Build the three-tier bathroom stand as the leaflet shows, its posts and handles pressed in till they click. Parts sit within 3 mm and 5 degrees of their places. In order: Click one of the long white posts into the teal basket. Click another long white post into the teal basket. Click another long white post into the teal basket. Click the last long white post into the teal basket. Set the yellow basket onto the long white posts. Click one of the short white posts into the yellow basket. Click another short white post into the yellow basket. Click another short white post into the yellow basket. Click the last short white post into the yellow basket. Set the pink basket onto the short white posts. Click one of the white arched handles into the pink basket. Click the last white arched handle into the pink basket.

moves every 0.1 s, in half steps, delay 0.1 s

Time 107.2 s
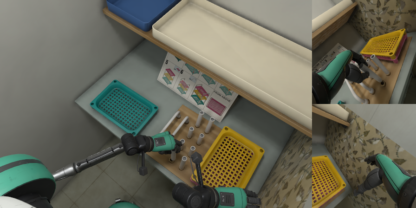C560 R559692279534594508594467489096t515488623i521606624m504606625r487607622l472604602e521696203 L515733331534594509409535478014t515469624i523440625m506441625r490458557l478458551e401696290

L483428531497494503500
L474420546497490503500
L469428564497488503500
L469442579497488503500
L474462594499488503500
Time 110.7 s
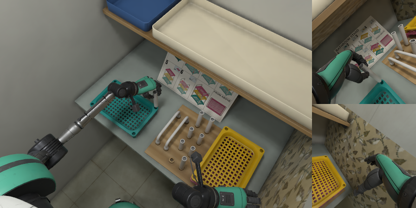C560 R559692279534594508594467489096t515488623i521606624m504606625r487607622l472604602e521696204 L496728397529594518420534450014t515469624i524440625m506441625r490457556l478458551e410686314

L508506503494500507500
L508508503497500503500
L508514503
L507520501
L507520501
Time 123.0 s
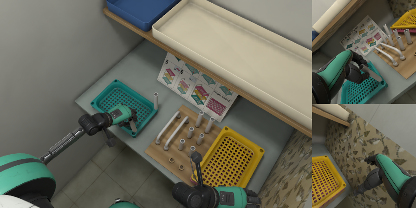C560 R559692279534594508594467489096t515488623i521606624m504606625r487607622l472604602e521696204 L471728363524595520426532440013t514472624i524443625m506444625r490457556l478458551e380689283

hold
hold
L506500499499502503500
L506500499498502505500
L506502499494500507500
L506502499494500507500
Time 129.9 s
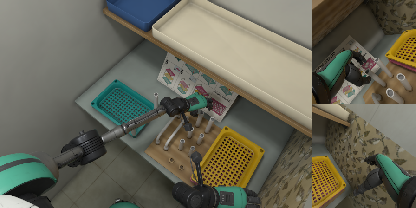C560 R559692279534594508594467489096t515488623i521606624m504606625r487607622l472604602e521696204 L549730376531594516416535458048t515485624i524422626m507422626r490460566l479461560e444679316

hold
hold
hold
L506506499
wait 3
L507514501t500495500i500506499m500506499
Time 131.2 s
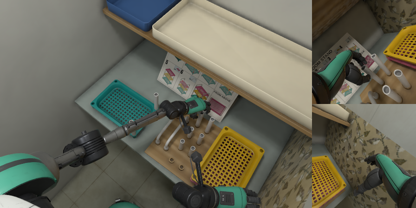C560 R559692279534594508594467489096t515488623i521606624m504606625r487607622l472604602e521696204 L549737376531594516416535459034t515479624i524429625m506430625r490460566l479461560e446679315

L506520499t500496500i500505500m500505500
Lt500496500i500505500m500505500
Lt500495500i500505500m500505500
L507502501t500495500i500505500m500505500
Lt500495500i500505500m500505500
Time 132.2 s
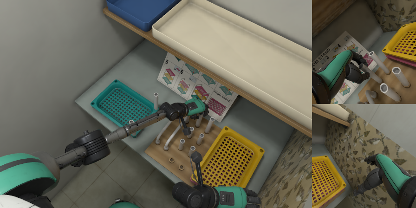C560 R559692279534594508594467489096t515488623i521606624m504606625r487607622l472604602e521696204 L549740376531594516416535459016t515471624i524440625m507440625r490460566l479461559e448678315

L507496501r500500497
L507490501i499509497m500509496r500500497l501499497
L505492502i498509497
Lr500500497l500500498
Lr500499497l500500498
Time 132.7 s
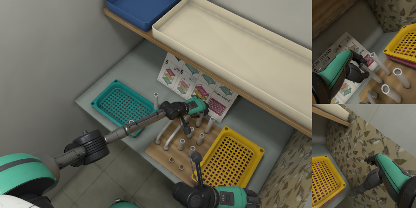C560 R559692279534594508594467489096t515488623i521606624m504606625r487607622l472604602e521696204 L549738376531594516416535458014t515469624i524440625m506440625r490460561l479460555e447678315

hold
hold
L506488499r500499498l500499498
L506470499
L502454499500498500500
L497442499r500499499l500499499
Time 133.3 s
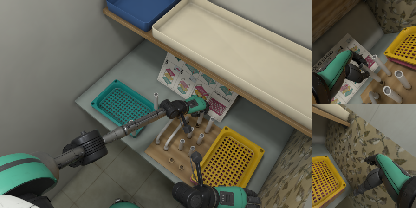C560 R559692279534594508594467489096t515488623i521606624m504606625r487607622l472604602e521696204 L549734376531594516416535458014t515470624i524440625m506441625r490459557l478459551e446679315

L485428496499494498500
L469416494500488496500
L445422494500482496500m499508497r499499499
L427434497500478496500
L412456504499478498500
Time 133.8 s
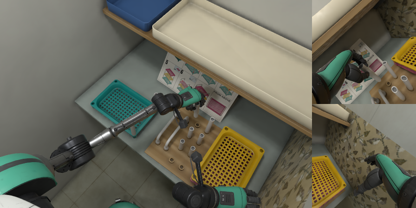C560 R559692279534594508594467489096t515488623i521606624m504606625r487607622l472604602e521696204 L541715374533593519421538452014t515470624i524440625m506441625r490458556l478458551e434685313

L406472509499480498500
L402488516498480501500
L400498522497480503500
L399504524495482504500
L400510526495484504500
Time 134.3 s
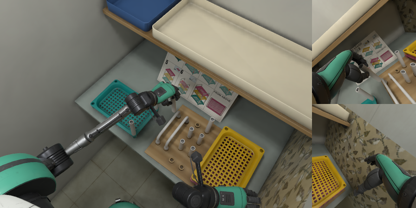C560 R559692279534594508594467489096t515488623i521606624m504606625r487607622l472604602e521696204 L512707378530592525433539437014t515470624i523441625m506441625r490457556l478458551e414691307

L403514527495484504500
L404518529496484506500
L404518531496484506500
L403518532498484505500
L403520532497484503500
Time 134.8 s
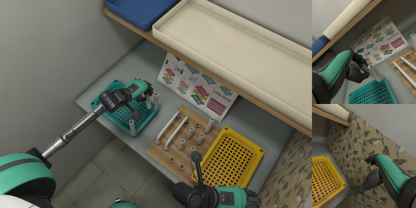C560 R559692279534594508594467489096t515488623i521606624m504606625r487607622l472604602e521696204 L485711385524594526442535427014t515470624i523441625m506441625r490457556l478458551e397690303

L404520531497482503500
L404520531497482503500
L404520529498482505500
L404520529500480504500
L404518529499480503500
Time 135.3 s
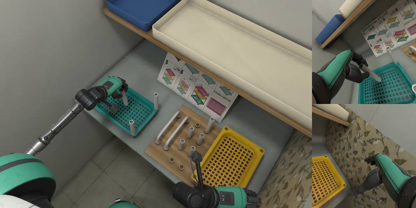C560 R559692279534594508594467489096t515488623i521606624m504606625r487607622l472604602e521696204 L458715392518595527453532418014t515470624i523441625m506441625r490457556l478458551e383686297

L404518529501480502500
L404518529502478504500
L405520528503476503500
L405522528503476503500
L413524525503478503500
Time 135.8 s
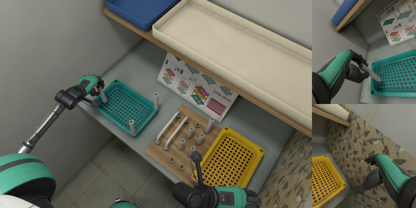C560 R559692279534594508594467489096t515488623i521606624m504606625r487607622l472604602e521696204 L431720400512594531470533411014t515470624i523441625m506441625r490457556l478458551e377685290

L426528519503480503500
L455530513503486503500
L483532505
L501520502
hold
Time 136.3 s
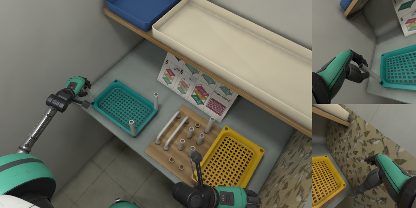C560 R559692279534594508594467489096t515488623i521606624m504606625r487607622l472604602e521696204 L416728403507594534480535408014t515470624i523441625m506441625r490457556l478458551e377686286

hold
Lt501483494m500507497
hold
hold
hold
hold
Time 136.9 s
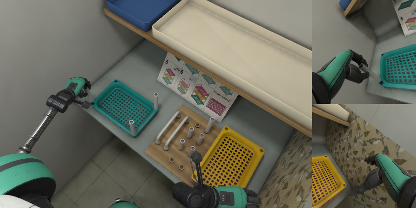C560 R559692279534594508594467489096t515488623i521606624m504606625r487607622l472604602e521696204 L416728403507594535480535409014t515469624i523441625m506441625r490457556l478458551e377686286

hold
L507496501
hold
L505496502
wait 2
L507500501496500502500
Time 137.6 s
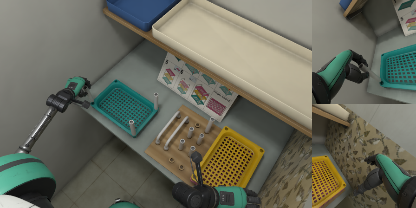C560 R559692279534594508594467489096t515488623i521606624m504606625r487607622l472604602e521696204 L416728403507594535480535409014t515469624i523441625m506441625r490457556l478458551e377686286

L507500501494500501500
L506500504492500501500
L506500504492500501500
L506500504492500501500
L507500501494500501500
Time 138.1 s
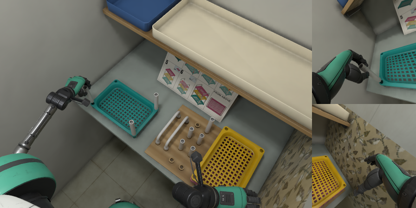C560 R559692279534594508594467489096t515488623i521606624m504606625r487607622l472604602e521696204 L416728403506595530480530407014t515469624i523441625m506441625r490457556l478458551e376685289

L507504501
L506510499
L506514499
L506518499
L507518501
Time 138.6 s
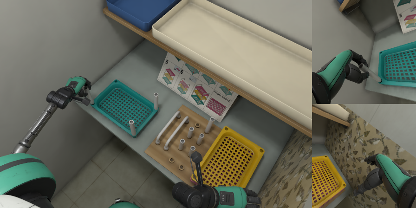C560 R559692279534594508594467489096t515488623i521606624m504606625r487607622l472604602e521696204 L416730403507596527480528406014t515469624i523441625m506441625r490457556l478458551e376685290

L507516501
hold
L507502501
hold
hold
hold
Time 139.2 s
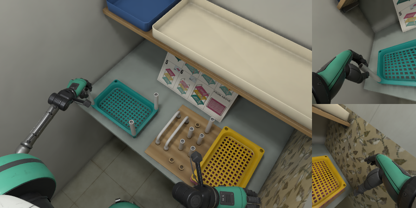C560 R559692279534594508594467489096t515488623i521606624m504606625r487607622l472604602e521696204 L416733404507596527480528406014t515469624i523440625m506441625r490457556l478458551e377685290

L506508499t502478492i498511496m500509496
L506516499t502477492m500510496
L506522499i498512496
L506526499
L505526498
L505522498i498511496m499511495
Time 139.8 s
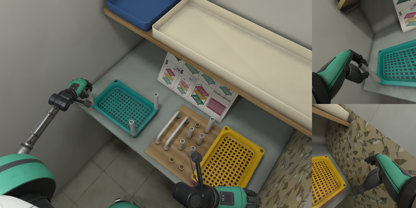C560 R559692280534594509594467489096t515488623i521606624m504606625r487607622l472604602e521696204 L416734404507596528480529406013t515468624i524440625m506440625r490457556l478458551e378686290

L504514498
L504504498
L504496500
L506490499
L507488501
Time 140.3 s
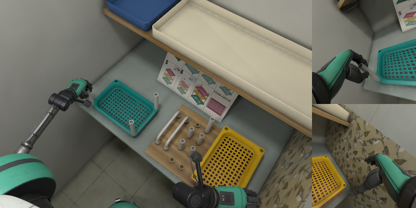C560 R559692279534594508594467489096t515488623i521606624m504606625r487607622l472604602e521696204 L416733404507596527480528406013t515468624i524441625m505441625r490457556l478458551e378685290

hold
hold
hold
hold
L506502499t501488497i499505498m500506498
L506506499t501500500i500501500m500501500
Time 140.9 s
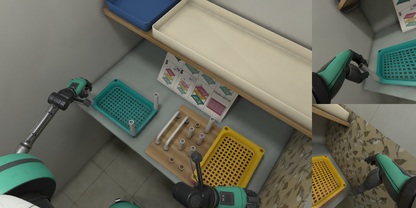C560 R559692279534594508594467489096t515488623i521606624m504606625r487607622l472604602e521696204 L416732404507596527480528406013t515468624i524441625m505441625r490457556l478458551e377685290

L507506501t500501500i500499500m500499500
Lt500501500i500498500m500498500
Lt500501500i500498500m500498500
L506496499t500502500i500497500m500497500
L506480499t500509500i500491500m500490500r500500503l500501503
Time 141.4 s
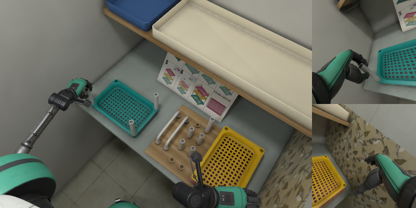C560 R559692279534594508594467489096t515488623i521606624m504606625r487607622l472604602e521696204 L416733404507596527480528406018t515471624i524438625m505438625r490457556l478458551e377685290

L509464500t500513500i500486500m500486500r500501504
L519454498500502500500i500487500m501487500r500502507l501502506
L534454494498504501500l501501503
L565466485498510501500r500499503
L593478477498514501500r500500502l500500502
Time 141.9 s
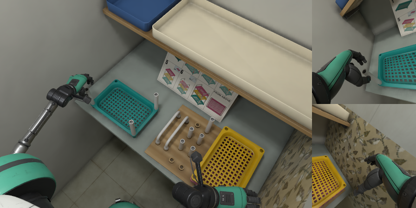C560 R559692279534594508594467489096t515488623i521606624m504606625r487607622l472604602e521696204 L420724402507596527478528406047t515484624i524423625m506422625r490459563l478460556e376684290

L608488472498518501500r500500502
L612492473496518502500e524508520
L612496473499518503500r500500502l501500502e527510521
L612496473501518502500r500501501
L610498472500516500500
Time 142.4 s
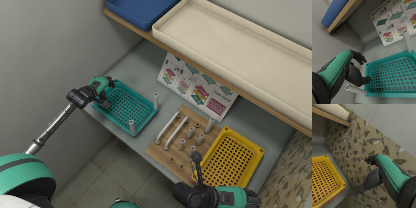C560 R559692279534594508594467489096t515488623i521606624m504606625r487607622l472604602e521696204 L447721395510596524464526411048t515485624i524422625m506422625r490459566l479461559e382687294

L612498471500516500500
L612500471500518500500
L612502473502518499500
L612502473504516498500
L612504471504516498500
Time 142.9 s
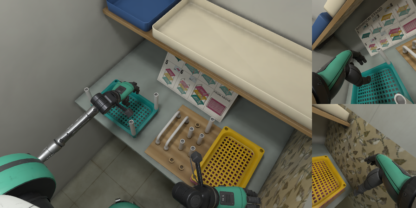C560 R559692279534594508594467489096t515488623i521606624m504606625r487607622l472604602e521696204 L474721388514596523451527417048t515485624i524422625m506422625r490460566l479461559e393691298

L612504473504518498500
L612504473504518498500
L612504473504518498500
L611506473504516498500
L611506473502516499500
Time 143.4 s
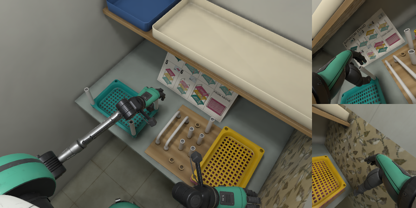C560 R559692279534594508594467489096t515488623i521606624m504606625r487607622l472604602e521696204 L501722381519595524440531426048t515485624i524422625m506422625r490460566l479461559e408693301

L612506473502518499500
L613504474503520497500
L613506474503520497500
L611506475501518497500
L612506477501518497500e567472528
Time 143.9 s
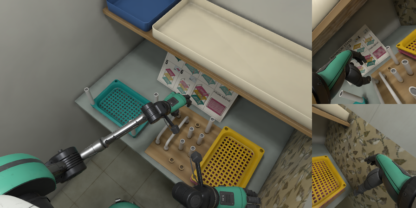C560 R559692279534594508594467489096t515488623i521606624m504606625r487607622l472604602e521696204 L528723374524594522429533438048t515485624i524422625m506422625r490460566l479461559e426692305

L612508477502520499500e563460538
L609510479502520499500e564452542
L601516482499520498500e570452530
L588522486499516498500e572454514
L560528491499510498500e554468503
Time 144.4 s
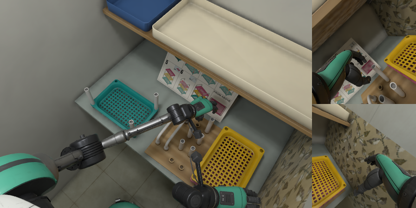C560 R559692279534594508594467489096t515488623i521606624m504606625r487607622l472604602e521696204 L553725369529594519421534450048t515485624i524422625m506422625r490460566l479461559e444682313

L531530495e529484496
L511526500500502500500e512496497
hold
hold
hold
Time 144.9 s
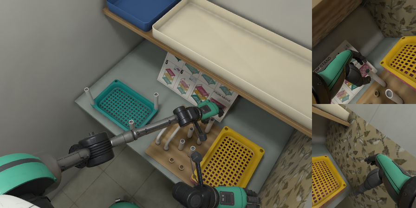C560 R559692279534594508594467489096t515488623i521606624m504606625r487607622l472604602e521696204 L560730367530594517418535454048t515485624i524422625m506422625r490460566l479461559e452677313

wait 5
L506506499
L506508499
hold
hold
hold
L507514501t500496500i500505500m500505500
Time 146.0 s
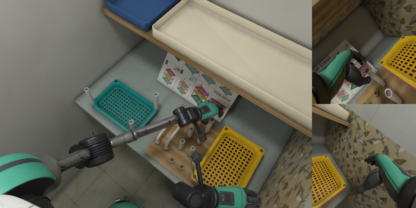C560 R559692279534594508594467489096t515488623i521606624m504606625r487607622l472604602e521696204 L560731367530594517418535454048t515484624i524422625m506422625r490460566l479461559e452677313

L508524503t500495500
L508532503i500505500m500505500
L507534501t500496500i500505500m500505500
L505532502t500496500i500505500m500505500
L505528502t500496500i500505500m500505500
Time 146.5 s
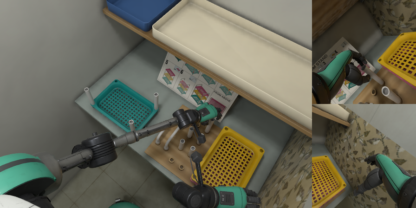C560 R559692279534594508594467489096t515488623i521606624m504606625r487607622l472604602e521696204 L560736368530594517418535454037t515480624i524428625m506428625r490460566l479461559e455676312

L507518501t500496500i500505500m500505500
Lt500496500i500505500m500505500
Lt500496500i500505500m500505500
Lt500496500i500505500m500505500
Lt500496500i500505500m500505500
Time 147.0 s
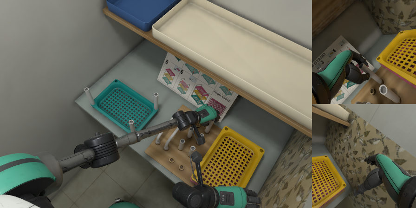C560 R559692279534594508594467489096t515488623i521606624m504606625r487607622l472604602e521696204 L560740368530594517418535454021t515473624i524437625m506437626r490460566l479461559e457675312

Lt500496500i500506500m500506500
Lt500501500i499501500m500506500
Lt500495499i499502499m500502499
L504504500t501487497i499505498m500503497r500499498l500500498
Lt502482495i499507497m499505496r500500497
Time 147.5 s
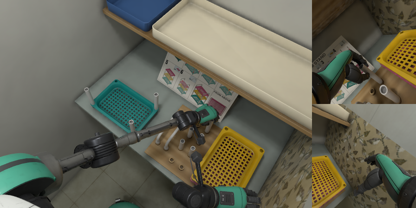C560 R559692279534594508594467489096t515488623i521606624m504606625r487607622l472604602e521696204 L560740368530594517418535454017t515472625i524440626m506441626r490460566l479461559e457675312

L507496501l501500497
L507490501i498508498m499508497r500500497
L507492501i498509498r500500497l501499498
Li498509497l500500498
L506502499t501484496r500500497l500500498
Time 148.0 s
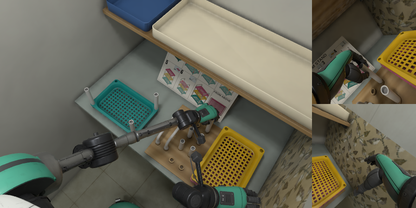C560 R559692279534594508594467489096t515488623i521606624m504606625r487607622l472604602e521696204 L560738368530594517418535454014t515470624i524441626m506441625r490460561l479460555e455675312

Lt501484495i499509497l500500498
Lt502483495r500499497l500499498
Ll500499498
Lm500508496r500499498l500499498
hold
L507500501
L506488504t502482495r500499499l500499499
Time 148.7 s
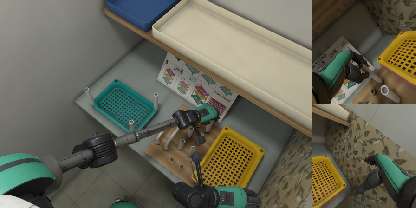C560 R559692279534594508594467489096t515488623i521606624m504606625r487607622l472604602e521696204 L560738368530594517418535454014t515470624i524441626m506441625r490459557l478459551e455676312

L500474511500498500500
L482476534502492495500
L464484557505488491500t502482494r499499499
L446490576507484490500
L438492582507480490500
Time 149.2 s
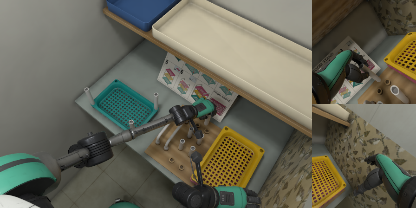C560 R559692280534594508594467489096t515488623i521606624m504606625r487607622l472604602e521696204 L556733374533592520422538451013t515470625i524442626m506442625r490458556l478458551e450678314

L429494581506478493500
L424492577505478496500
L419490570502476499500
L416488567501476502500
L414486562499476503500
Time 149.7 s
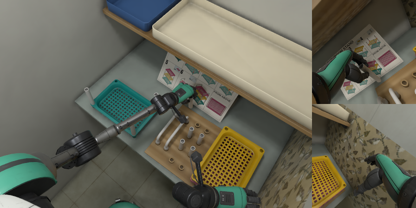C560 R559692279534594508594467489096t515488623i521606624m504606625r487607622l472604602e521696204 L535729394533589531435545439013t515470624i524442626m506442625r489457555l478458550e438682315

L412486558500476504500
L410486554498476505500
L410486554496476506500
L409486551496478506500
L406488550496480506500
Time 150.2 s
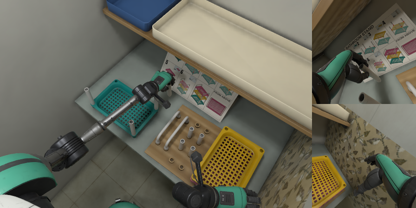C560 R559692279534594508594467489096t515488623i521606624m504606625r487607622l472604602e521696204 L510725409524591535448542426013t515470624i524442626m506442625r489457555l478458550e427685316

L406488550496480506500
L405490548494480507500e454488516
L405490548493482505500
L403494547495484504500t503482494i498509496m500507497r500499500
L403496547497486503500
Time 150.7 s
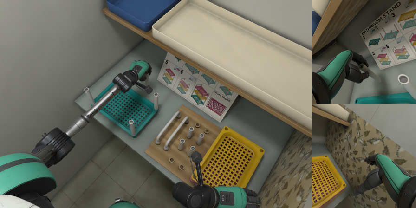C560 R559692280534594508594467489096t515488623i521606624m504606625r487607622l472604602e521696204 L484722422514593534460537416013t514470624i524442626m506442625r489457555l478458550e415683319

L403498547497488503500
L401502548496488502500
L403504547496490502500
L408512545498492501500
L421518539500494500500
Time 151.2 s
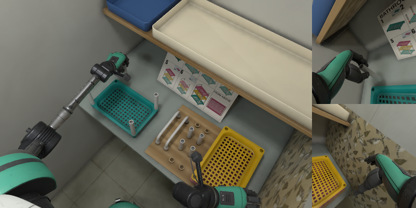C560 R559692280534594508594467489096t515488623i521606624m504606625r487607622l472604602e521696204 L459722432509594533469534411013t515470624i524442625m506442625r490457556l478458551e404678322

L449526524500496500500
L481530511
L499522503
hold
hold
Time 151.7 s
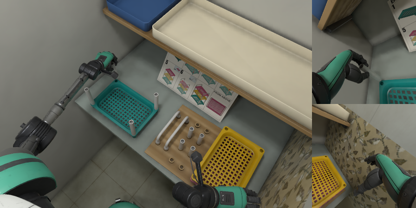C560 R559692280534594508594467489096t515488623i521606624m504606625r487607622l472604602e521696203 L444727439509594533472534410013t515470624i524442625m506442625r490457556l478458551e402675325

hold
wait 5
L506496499
hold
hold
L507498501
